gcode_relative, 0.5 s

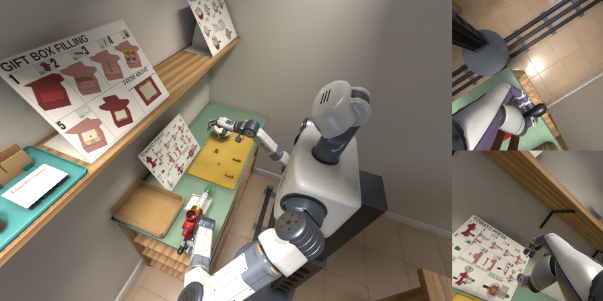R 535 -293 1137, 61 0 -79, 79 -5 61, 42, tips 15 18 124, 23 75 126, 6 76 125, -10 40 66, -21 39 60. L 451 219 846, 78 17 -60, 62 -3 79, 14, tips 19 -31 125, 24 -61 126, 6 -61 125, -10 -43 56, -22 -42 51. Base. Camera 196 510 1891, 21 -67 -72, -93 -36 6

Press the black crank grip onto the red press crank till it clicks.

T1 G91 G1 X0.0 Y0.0 Z0.0 A0.0 B0.0 C0.0 S20.6
T1 M100 (thumb) 0.9 19.9 -3.5
T1 M100 (index) -0.2 -12.9 -2.1
T1 M100 (middle) 0.0 -12.7 -2.3
T1 M100 (ring) 0.1 1.1 -2.1
T1 M100 (little) -0.4 0.7 -1.5
T2 G91 G1 X0.0 Y0.0 Z0.0 A0.0 B0.0 C0.0 S45.5
T2 M100 (thumb) -3.1 22.5 2.2
T2 M100 (index) 0.1 -19.3 1.2
T2 M100 (middle) -0.1 -20.1 0.4
T2 M100 (ring) 0.4 0.5 4.3
T2 M100 (little) 0.4 1.5 4.2
